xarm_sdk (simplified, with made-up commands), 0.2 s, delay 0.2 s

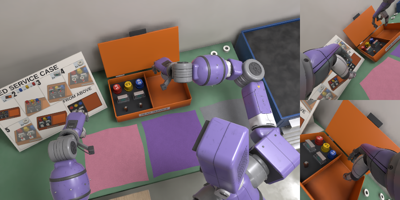R 598 -128 125, 5 0 -100, 99 -12 5, 49, tips 15 15 124, 24 79 126, 7 79 125, -10 40 66. L 590 258 204, 13 -12 -98, -75 64 -18, 37, tips 15 -20 124, 21 -73 126, 4 -73 125, -12 -73 121. Base. Camera 114 297 1300, 33 -25 -91, -64 -77 -3
right.set_servo_cartesian([597.5, -127.7, 125.0, 177.2, -0.1, 83.0])
right.set_gripper_position(437)
right.move_thumb(15.4, 14.6, 124.1)
right.move_index(24.0, 79.0, 125.6)
right.move_middle(6.7, 79.0, 125.1)
right.move_ring(-9.9, 39.9, 66.1)
left.set_servo_cartesian([589.9, 257.9, 203.7, -169.9, -0.1, -130.4])
left.set_gripper_position(330)
left.move_thumb(15.5, -20.3, 124.4)
left.move_index(21.3, -72.7, 125.6)
left.move_middle(3.6, -72.6, 125.2)
left.move_ring(-12.5, -73.4, 121.3)
base.move(0.0, 0.0, 0.0)

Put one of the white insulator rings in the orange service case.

right.set_servo_cartesian([584.7, -185.8, 124.3, 178.5, -0.1, 97.0])
right.set_gripper_position(436)
right.move_thumb(15.4, 14.5, 124.1)
right.move_index(24.0, 79.1, 125.6)
right.move_ring(-9.9, 39.9, 66.2)
left.set_servo_cartesian([589.9, 257.9, 202.7, -169.9, -0.2, -130.4])
left.set_gripper_position(329)
left.move_thumb(15.2, -20.0, 124.4)
base.move(-0.1, -0.1, 0.0)
